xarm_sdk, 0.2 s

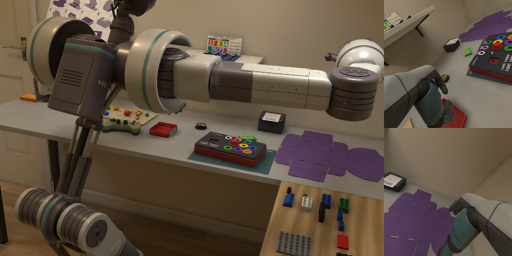R 714 -635 282, 0 1 -100, 99 -16 0, 119, tips 21 -14 152, 30 130 154, 6 130 155. L 631 107 111, 1 0 -100, -89 45 0, 9, tips 25 -38 134, 26 -79 135, 8 -54 93. Base. Camera -881 -785 729, 83 43 -36, 48 -88 5
right.set_servo_cartesian([713.6, -634.7, 282.2, -179.9, -0.3, 80.7])
right.set_gripper_position(850)
right.move_thumb(21.3, -13.6, 151.9)
right.move_index(29.9, 129.6, 153.6)
right.move_middle(5.8, 130.3, 154.5)
left.set_servo_cartesian([630.8, 107.4, 111.0, -179.8, 0.3, -116.9])
left.set_gripper_position(63)
left.move_thumb(24.5, -37.6, 133.6)
left.move_index(26.0, -79.2, 135.3)
left.move_middle(8.1, -54.4, 93.1)
base.move(0.0, 0.0, 0.0)

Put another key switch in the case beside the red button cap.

right.set_servo_cartesian([713.6, -634.7, 282.3, -179.9, -0.3, 80.7])
right.move_thumb(21.2, -13.5, 151.9)
left.set_servo_cartesian([636.4, 167.6, 111.0, -179.8, 0.3, -115.9])
left.set_gripper_position(62)
left.move_thumb(24.6, -37.5, 133.6)
left.move_index(26.2, -79.0, 135.8)
left.move_middle(8.1, -54.4, 93.2)
